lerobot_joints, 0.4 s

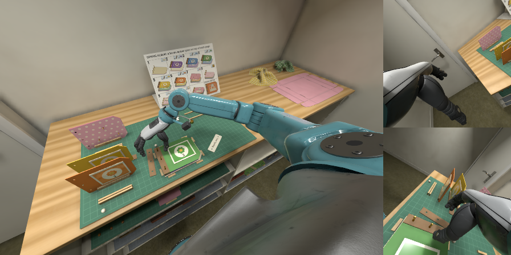R joints 56 43 -54 103 87 -65 -23, 460 -111 76, -13 15 -98, 34 93 9, 69, tips 15 7 124, 21 89 126, 4 93 125. L joints 25 83 33 123 92 -104 30, 361 417 363, 0 0 -100, -100 0 0, 96, tips 15 12 123, 21 -106 124, 4 -106 125. Torso joints 287. Base. Head -37 47. Camera 140 -48 521, 54 -41 -73, -60 -80 0
{"right_j1.pos": 56.1, "right_j2.pos": 42.8, "right_j3.pos": -53.7, "right_j4.pos": 102.6, "right_j5.pos": 87.1, "right_j6.pos": -64.5, "right_j7.pos": -22.9, "right_grip.pos": 72, "right_thumb_x.pos": 15.4, "right_thumb_y.pos": 6.7, "right_thumb_z.pos": 124.2, "right_index_x.pos": 21.1, "right_index_y.pos": 88.7, "right_index_z.pos": 125.5, "right_middle_x.pos": 4.0, "right_middle_y.pos": 92.5, "right_middle_z.pos": 125.1, "left_j1.pos": 25.4, "left_j2.pos": 83.3, "left_j3.pos": 32.9, "left_j4.pos": 122.8, "left_j5.pos": 91.7, "left_j6.pos": -104.3, "left_j7.pos": 30.0, "left_grip.pos": 100, "left_thumb_x.pos": 15.1, "left_thumb_y.pos": 12.0, "left_thumb_z.pos": 123.1, "left_index_x.pos": 21.2, "left_index_y.pos": -105.7, "left_index_z.pos": 124.2, "left_middle_x.pos": 4.1, "left_middle_y.pos": -106.2, "left_middle_z.pos": 125.3, "t1.pos": 286.6, "forward.pos": 0.0, "left.pos": 0.0, "turn_left.pos": 0.0, "pan.pos": -36.9, "tilt.pos": 47.1}

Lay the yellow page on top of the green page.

{"right_j1.pos": 51.2, "right_j2.pos": 44.0, "right_j3.pos": -50.0, "right_j4.pos": 102.9, "right_j5.pos": 88.3, "right_j6.pos": -56.7, "right_j7.pos": -12.6, "right_grip.pos": 35, "right_thumb_x.pos": 15.4, "right_thumb_y.pos": 24.6, "right_thumb_z.pos": 124.2, "right_index_x.pos": 21.0, "right_index_y.pos": 69.6, "right_index_z.pos": 125.6, "right_middle_x.pos": 4.1, "right_middle_y.pos": 72.7, "right_middle_z.pos": 125.2, "left_j1.pos": 25.4, "left_j2.pos": 83.3, "left_j3.pos": 32.9, "left_j4.pos": 122.8, "left_j5.pos": 91.7, "left_j6.pos": -104.3, "left_j7.pos": 30.0, "left_grip.pos": 100, "left_thumb_x.pos": 15.1, "left_thumb_y.pos": 12.0, "left_thumb_z.pos": 123.1, "left_index_x.pos": 21.2, "left_index_y.pos": -105.7, "left_index_z.pos": 124.2, "left_middle_x.pos": 4.1, "left_middle_y.pos": -106.2, "left_middle_z.pos": 125.3, "t1.pos": 286.6, "forward.pos": 0.1, "left.pos": 0.1, "turn_left.pos": 0.0, "pan.pos": -36.9, "tilt.pos": 47.1}
